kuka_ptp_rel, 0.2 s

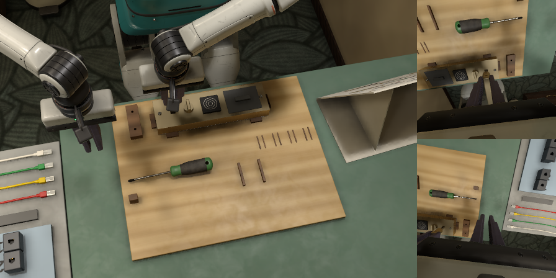R joints 122 49 -119 102 -71 82 46, 461 -260 960, 1 0 -100, 0 -100 0, 13. L joints 113 -3 -112 86 -51 73 76, 352 -72 912, -21 0 -98, 0 -100 0, 19. Torso joints 320. Base. Camera 957 -140 1904, -43 12 -89, 21 98 3

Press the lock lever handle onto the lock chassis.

L: PTP_REL {A1 -0.15, A2 0.00, A3 -0.15, A4 0.15, A5 -0.15, A6 -0.26, A7 0.06}
L: GRIP(9.9)
